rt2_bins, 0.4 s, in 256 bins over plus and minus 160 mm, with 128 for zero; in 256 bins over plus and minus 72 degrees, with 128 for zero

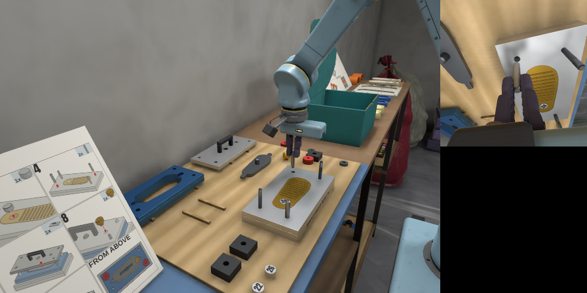R 458 -107 100, 0 0 -100, -100 1 0, 9. Camera 194 570 432, 54 -74 -40, -82 -57 -5

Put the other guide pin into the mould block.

0 127 128 121 128 128 128 255
